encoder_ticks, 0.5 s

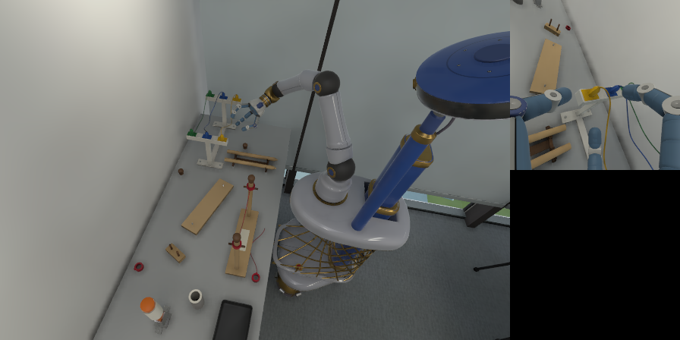R joints 48 30 1 102 69 77 -49, 534 -169 283, 62 67 -41, 77 -63 14, 68, tips 0 -40 142, 40 23 143, -35 20 142. Torso joints 540. Base. Camera 304 785 1175, 9 -62 -78, -98 -20 5
2590,2386,2062,3211,2832,2919,1491,68,0,-40,142,40,23,143,-35,20,142,540,0,0,2048

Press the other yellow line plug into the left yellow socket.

2631,2355,2041,3218,2797,2980,1494,65,0,-40,142,35,20,142,-35,20,142,540,0,0,2048
